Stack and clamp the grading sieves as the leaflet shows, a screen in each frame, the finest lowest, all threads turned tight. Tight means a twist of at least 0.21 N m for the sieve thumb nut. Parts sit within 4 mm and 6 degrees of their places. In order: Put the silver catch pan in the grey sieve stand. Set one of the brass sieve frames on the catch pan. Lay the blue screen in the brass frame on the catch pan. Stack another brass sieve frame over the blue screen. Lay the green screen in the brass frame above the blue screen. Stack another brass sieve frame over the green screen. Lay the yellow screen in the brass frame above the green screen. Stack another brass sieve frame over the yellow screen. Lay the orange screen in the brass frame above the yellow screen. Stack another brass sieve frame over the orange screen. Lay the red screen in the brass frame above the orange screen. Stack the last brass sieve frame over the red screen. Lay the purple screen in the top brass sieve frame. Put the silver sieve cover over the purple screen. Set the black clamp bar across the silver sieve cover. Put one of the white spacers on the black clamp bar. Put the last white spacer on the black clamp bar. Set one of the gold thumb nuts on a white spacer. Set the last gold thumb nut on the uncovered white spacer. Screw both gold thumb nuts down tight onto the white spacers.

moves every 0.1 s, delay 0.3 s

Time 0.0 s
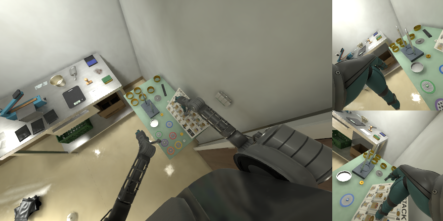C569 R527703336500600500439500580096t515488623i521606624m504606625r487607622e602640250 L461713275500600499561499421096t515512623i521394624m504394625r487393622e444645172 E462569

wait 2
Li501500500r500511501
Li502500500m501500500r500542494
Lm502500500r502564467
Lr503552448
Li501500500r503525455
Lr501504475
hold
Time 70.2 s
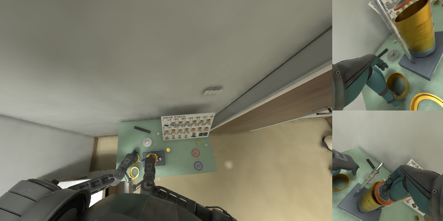C569 R476717239506599510490491599002t514538624i524552625m506559625r490543556e560650181 L435751237494600502467500406095t515508624i524398626m506398625r490460566e381627200 E514569

R500501499 L500501501
R498507499 L500508500
R497513499501500501500 L500516499
R497514500 L500521499
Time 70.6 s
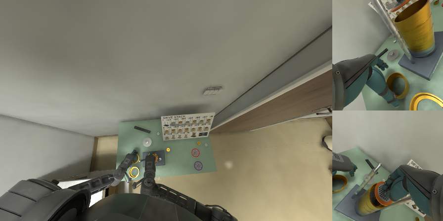C569 R476717240506599510490491599002t514538624i524552625m506559625r490543556e560650181 L435751237494600502467500406095t515508624i524398626m506398625r490460566e381627200 E514569

R499513500i498494498 L500522499t500495500i500504500m500507500
R499512500 L499520500t500489500i500510500m500513500
R500513500 L499517500t500489500i500510500
R500514500 L500510500t500492499i500509499m500505500
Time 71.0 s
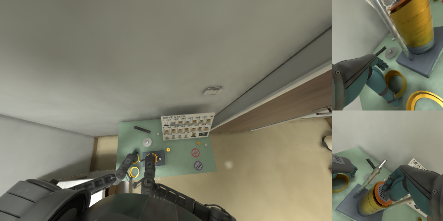C569 R475723239505599511490490599003t514538624i524552625m506559625r490543556e559650181 L435759237494600503467500406093t515507625i524399626m506399625r490460566e386632200 E514569

R501513500 Lt501500500i500498500m500501500
R500509500 Lt501492501i500501500m500504500r500500499
Lt501483501i499505501m500508500r500500497
Lt501478500i499510500m500511499
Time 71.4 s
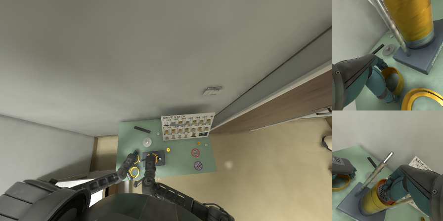C569 R475728239505599511490490599003t515539624i524553625m506559625r490543556e557651182 L435763237494600503467501406077t515500624i524408625m506408625r490460566e390635202 E514569

Li499509501r500500497
Rt502513495i499495498m500491496 Lt500479500i499510501m500513499r500500497
Rt501505499i500498500m500497499
Rt500499500i500501500m500501500 Lr500500497
Rt500497500i500503500m500503500 Lr500500497
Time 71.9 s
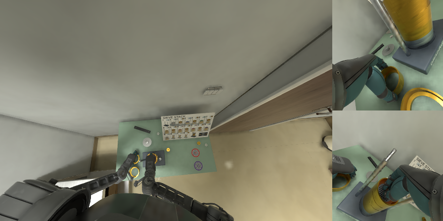C569 R475729240505599511490490599003t514538624i524553625m506559625r490543556e557651182 L435763237494600503467500406075t515498625i524407626m506408625r490460563e390635201 E514569

Rt500495500i500506500m500505500
Rt501493500i501512500m500506500r500498504 Lr500499498
Rt501492501i499511500r500497506
Rt501492501i499505500m500499500r500497507
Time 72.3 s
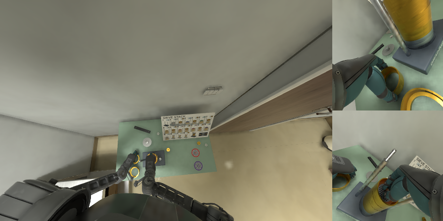C569 R475729240505599511490490599006t514537624i524554625m506562625r490543556e557651182 L435763237494600503467500406075t515498625i524408626m506409625r490460559e390635201 E514569

R501501499t501492501r500499506 Lm500512499r500499499
Rt501493501i500498500m500497500
R501499499m500499500r500501503
R501491499 Li500509500r500499499
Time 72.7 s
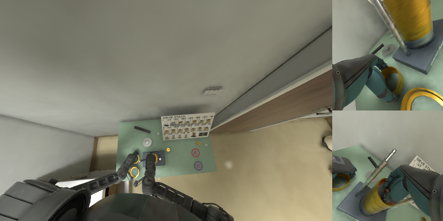C569 R475729240505599511490490599018t515533623i523565625m506565625r490540561e557651182 L435763237494600503467500406075t515498625i524408626m506409625r490459558e390635201 E514569

R501480498t501497501e507499498 L500499500
R501471495t500502500e509499495 L500491500
R501468490t500501500i500503500m500503500e509498491 L500481498
R501474478t499501500e509497485 L501470490500498500500
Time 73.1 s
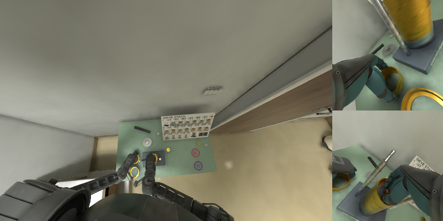C569 R475726239505599511490490599022t515526624i523563625m506563625r490540566e558651181 L435763237494600503467500406075t515498625i524408626m506409625r490458556e389634201 E514569

R505483468500499499500e512496482 L504465480500497500500
R518496463e523494481 L509461470500496500500e482477484
R532506466500499499500e533492483 L513461464500495500500e486478482
R544515475500499500500 L519463462500495500500
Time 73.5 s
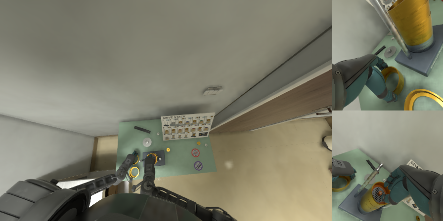C569 R475715233505599511490490599024t515527625i523566625m506566625r490540566e563649176 L435754235494600502468500405075t515498625i524408626m506409625r490457556e383628197 E514569

R550521485 L525466462500495500500
R553524498500499500500 L532469464500496500500
R553525507e537488506 L537471469500495500500
R551525513e533489510 L541471480501494500500
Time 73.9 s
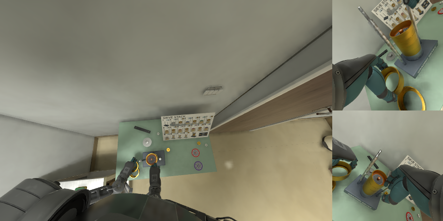C569 R489718221505599510488490599024t515527625i523566625m506566625r490540566e578645171 L441739220493600501475500403075t515498625i524408626m506409625r490457556e379620189 E514569

R550525517e529489511 L545470493501492500500
R549525519e525489510 L546470508500491500500
R549525521e522490511 L544472520500490500500
R549525522e520491511 L539475532500489500500
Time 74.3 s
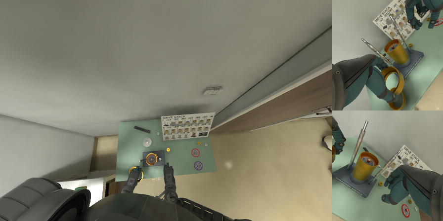C569 R510728224505599510487490599024t515527625i523566625m506566625r490540566e592641174 L456726210493600502482500402075t515498625i524408626m506409625r490457556e386620179 E514569

R549524523500501500500e518492511 L533479539500489500500
R549523523e515492511 L522486545500490500500
R548522523e512493511 L510493547500491500500
R549521524501501500500e511494511 L500498539501493500500
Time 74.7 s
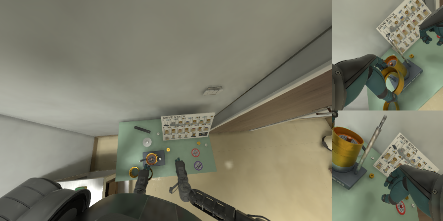C569 R528737231505599510487491599024t515527625i523566625m506566625r490540566e598638177 L471717217493600500495500400075t515498625i524408626m506409625r490457556e395624174 E514569

R549521524 L497500527501495499500
R548519523500501500500 L496501512
R544516522500501500500 Lt502478499
R534512517500501500500
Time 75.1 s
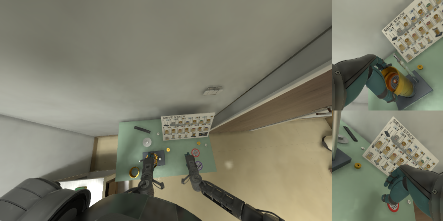C569 R551747242505599510489490599024t515527625i523566625m506566625r490540566e605634183 L477713236493600500509500400075t515498625i524408626m506409625r490457556e405631176 E514569

R524509511
R512504506 L500500500
R504501502
hold
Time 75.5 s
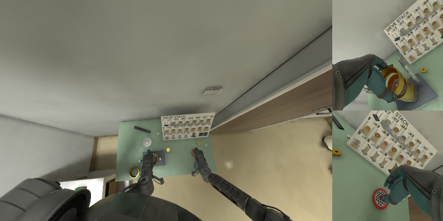C569 R567753250506599510490491599024t515527625i523566625m506566625r490540566e606634186 L476713238494600500510500401075t516498625i524408625m506409625r490457556e404631177 E514569

hold
R500508500 L498508501499500501500
R500516500 L497516502498500502500t500478499
R500521500 L497518502
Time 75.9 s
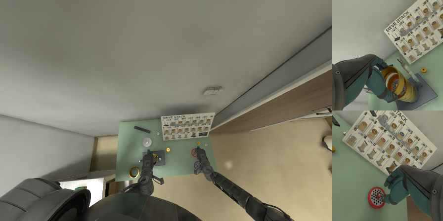C569 R569754251506599510490491599024t515527625i523566625m506566625r490540566e606633186 L476713238493600500510500400075t516498624i524408625m506409625r490457556e405631177 E514569

R500521499t500506500i500495500m500495500e484511508 L499514500
R501519499500501499500e485510509 L500511499
R500515500t500506500i500495500 L501510500
R500509500t500506500i500494500m500495500
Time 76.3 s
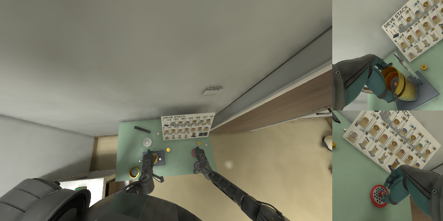C569 R569761251506599510490491599022t515528625i523565626m506565625r490540566e600638188 L475719238492600498510499400075t516498624i524408625m506409625r490457556e406633178 E514569

Rt500505500i500495500m500495500 L501502500
Rt500505500i500494500m500495500
Ri500499500m500501500
Rt501508497i499496498m500497498r500500499 Lt500484500i499507500m500509499
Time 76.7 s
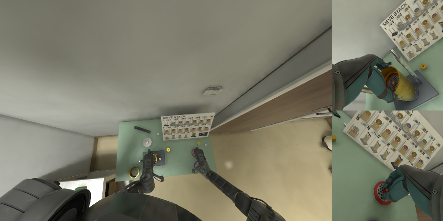C569 R569765251506599510491491599009t515535625i524559626m506559626r490540566e597640190 L476722238492600498510499401075t515498624i524408625m506409625r490457556e407634179 E514569

Rt502515494i498493497m500493496r500500497 Lt500495500i500502500m500503500
R501501500t502520492i498489496m500489495 Lt500501500i500499500m500499500
Rr500500497 Lt500503500i500497500m500497500
Rt502518493r500500497 Lt500505500i500495500m500495500
Lt500508500i500492500m500491500r500502504
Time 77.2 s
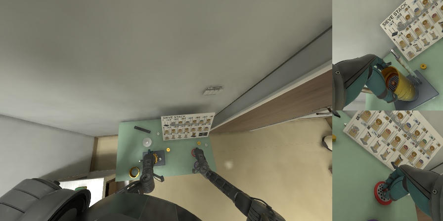C569 R569765251506599510491491599005t515538624i523557626m506559625r490540564e597640190 L476722238492600498510499400076t515499624i524408625m506409625r490457556e407634179 E514569

Rr500500497 L500500500500500501500t500506500i500495500m500493500r500501505
Lt500503500m500496500r500501505
R500499500r500501497 Lr500501506
R500492500 Lt500499500r500501505
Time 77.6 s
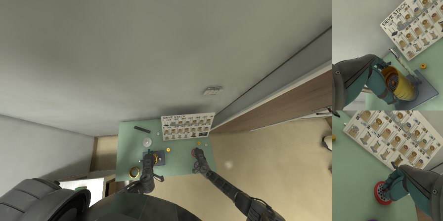C569 R569765251506599510491491599004t515538624i524556625m507558625r490540560e597640190 L475722238491600498510499400093t515507624i524399625m506400625r490459559e407634179 E514569

R498484499 L500498500
R492479496r500501498 L500489500
R482477493 L500479499r500500501
R469475488500499501500 L499468497e490490493
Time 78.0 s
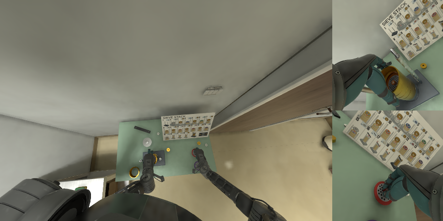C569 R569762251506599510491491599004t515538624i524556625m507558625r490541558e599638188 L476722238491600498510499400092t515507624i524400625m506399625r490460565e408634179 E514569

R461473484 L500462492500501500500t500502500i500498500m500499500e487487491
R457472482 L498466482500502500500e486484489
R455472480 L497476472500503500500t500501500
R455473480 L495493460500503500500
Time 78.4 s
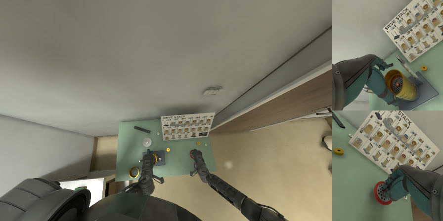C569 R561754248506599510490491599004t515538624i524556625m507558625r490542556e603636185 L475712238491600498510499400092t515507624i524400625m506399625r490460566e405632177 E514569

R454473480499499499500e493503492 L493508452500504499500
R454473481e491505493 L487521451500504499500
R454473481500499500500e489506492 L479529458500503500500
R455474481e486507490 L471536470500502500500
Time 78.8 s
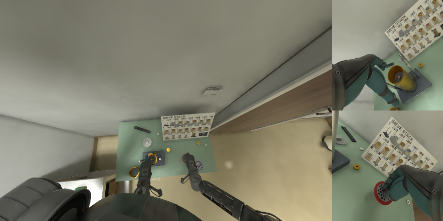C569 R540741239506599510490491599004t515538624i524556625m507558625r490542556e602636179 L474706222492600498505499400095t515508624i524398625m506398625r490460566e398622171 E514569

R455473480500499500500e484508490 L466541481
R455473481500499500500e482509491 L464543491500499499500
R456473480500498500500 L463544497500498499500
R456473482 L464544502500497500500
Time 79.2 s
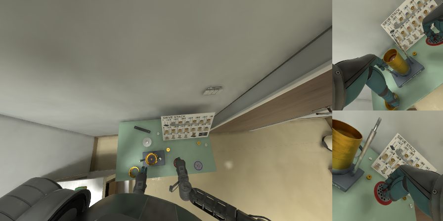C569 R524732231506599510489491599004t515538624i524556625m507558625r490542556e598637176 L465717209492600499502499400095t515508624i524398625m506398625r490460566e394619171 E514569

R454472485500498500500 L464544506500497500500
R452473491 L466542508500496500500
R451475499e464513501 L468538508500496500500
R452479511 L475529506500497500500
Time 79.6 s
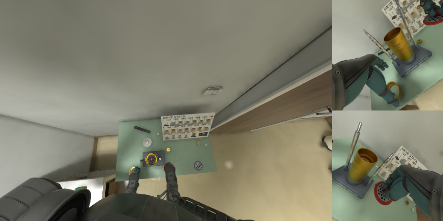C569 R503719223506599510486491599004t515538624i524556625m507558625r490542556e587642171 L449738209493600500505500400095t515508624i524398625m506398625r490460566e391623178 E514569

R455483521499501500500 L483520504500498500500
R463491531499502501500 L492510502
R473499535500503501500
R486504533500503500500
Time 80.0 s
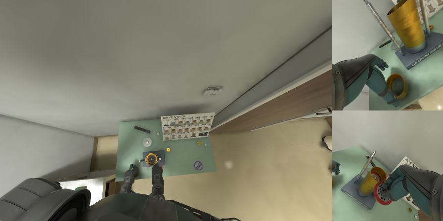C569 R484710226506599510486491599004t515538624i524556625m507558625r490542556e572647173 L438750211493600500509500400095t515508624i524398625m506398625r490460566e393627182 E514569

R494505524500502500500 L500500500
R499503513
hold
R500500500
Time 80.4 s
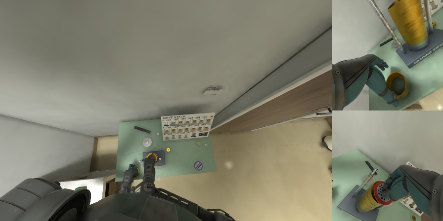C569 R476711239506599510490491599004t515538624i524556625m507558625r490542556e561650178 L437751211493600499510500400095t515508624i524398625m506398625r490460566e393628182 E514569

hold
R500501500 L500501500
R500507500500500501500e501501504 L501508500
R500513500e501501505 L501515500
R500514500500500501500 L501520501
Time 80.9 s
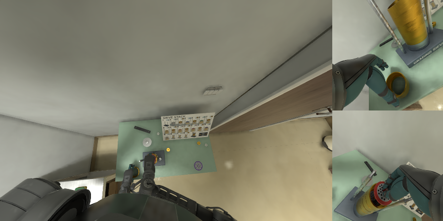C569 R476711240506599510490491599004t515538624i524556625m507558625r490542556e561650179 L437751211493600499510500400095t515508624i524398625m506398625r490460566e393628182 E514569

R499512500 L500521500t500494500i499506500m500507500
R499512500 L500520500t500488500i499513500m500513500
R500513500 L500516501t500488500i500512500
R500514499 L500509500t500497500i501500500m500502500
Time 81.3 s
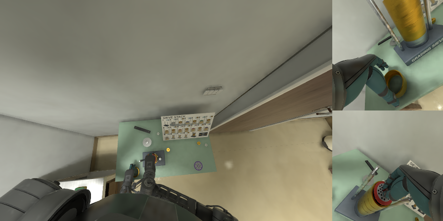C569 R476716240505599510490491599004t515538624i524556625m507558625r490542556e561650181 L437759211493600500509500400093t515507624i524399626m506400625r490460566e398632184 E514569

R500513499 L500503499499499500500t500491501i500500501m500502500r500500498
R500509500 L500501499t501483501i499505501m500506500r500500497
Lt501480501i499509501m500509500
Lm500510500r500500497
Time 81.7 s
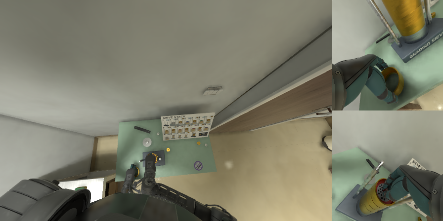C569 R476722240505599510490491599004t515538624i524556625m507558625r490542556e560650181 L437763211493600499510500400079t515500624i524406626m506407625r490460566e401635186 E514569

Lt501480499i499511500m500512499r500500497
R501501500
R501495500 Lr500500497
R501487500
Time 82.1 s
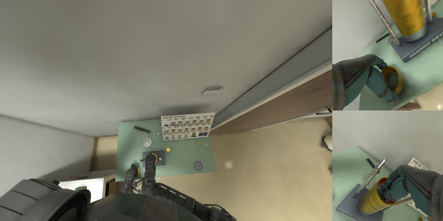C569 R475722240504599510490491599004t515538624i524556625m507558625r490542556e559650181 L438763211493600499510500401075t515497625i524407626m506407625r490460562e401635186 E514569

R501480500 Lt500480500i500509501r500499497
R500478500
R500480500e504499500
R500484500 Lr500499498
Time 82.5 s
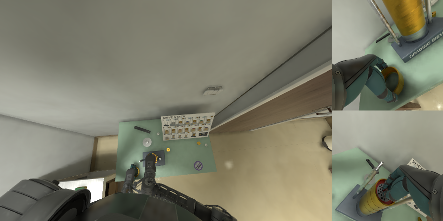C569 R476717240505599510490491599004t515538624i524556625m507558625r490542556e560650180 L437763211493600499510500401075t516498624i524408626m506408625r490459559e401635186 E514569

R501491501
hold
R500500500
hold
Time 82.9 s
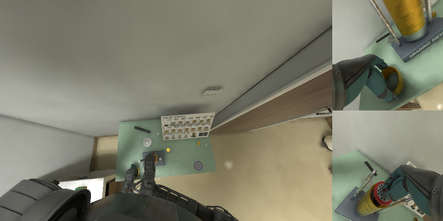C569 R476711240505599510490491599004t515538624i524556625m507558625r490542556e562650180 L437763211493600499510500401075t515498624i524408626m506408625r490458556e401635186 E514569

R499501500
R499506500
R500512500
R500514500
R500512500
R499511500500500501500
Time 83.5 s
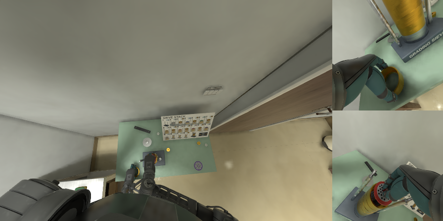C569 R476713240505599510490491599004t515538624i524556625m507558625r490542556e561650180 L437763211493600499510500401075t515498624i524408626m506408625r490458556e401635186 E514569

R500513500
R500514500t503519493r499501500
R500513500
R500509500
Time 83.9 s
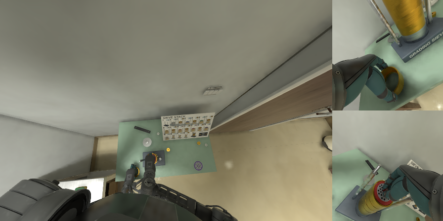C569 R476718240504599510490491599004t515538624i524556625m507558625r490542556e560650181 L437763211493600499510500401075t515498624i524408626m506408625r490458556e401635186 E514569

hold
hold
Rt502514495i498493497m499493497
Rt501505498i499498499m500498499
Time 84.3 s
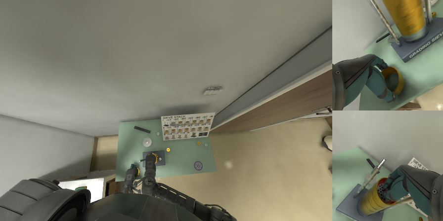C569 R475722240504599510490491599005t515537624i524557625m507558625r489543556e559650181 L437763211493600499510500401075t515498624i524408626m506408625r490458556e401635186 E514569

Rt500499500i500501500m500501500
Rt500497500i500503500m500503500
Rt500495500i500505500m500505500
Rt500493500i500507500m500506500r500498504
R501501499t500493500i500505500r500499505
Rt500493501i500502500m500501500r501499505
Rt500494501m500499500r501499505
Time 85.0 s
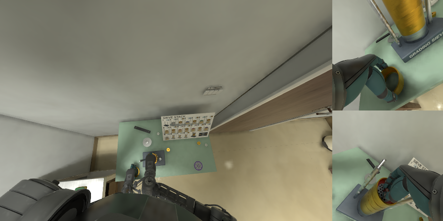C569 R475722240504599510490491599013t515534624i524562625m507563625r489543557e559650181 L437763211493600499510500401075t515498624i524408626m506408625r490458556e401635186 E514569

Rt500495501r501499505
R500499499r500499504
R501491499
R501480499t500498501e506500499
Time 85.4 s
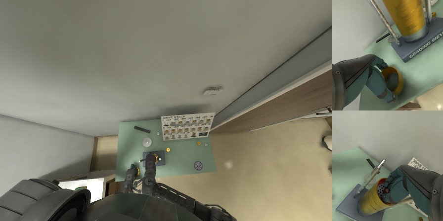C569 R476722240504599510490491599019t515530624i524564625m507564625r490541564e560650181 L437763211493600499510500401075t515498624i524408626m506408625r490458556e401635186 E514569

R502468498t500502500e508499497
R503462494t500501500i500503500m500503500e509498493
R508467482e513496485
R515477471500501499500e519495480 L501499500
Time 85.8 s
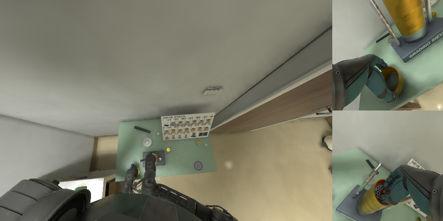C569 R476717239504599510490491599022t515527625i524564625m507564625r490540566e561650180 L437763211493600499510500401075t515498624i524408626m506408625r490458556e401635186 E514569

R525492462e526492477 L501490500
R532504461500502499500e532489478 L502479499
R540516468500503499500e536486482 L509467498500502500500
R546523479500503499500e537485489 L517459497
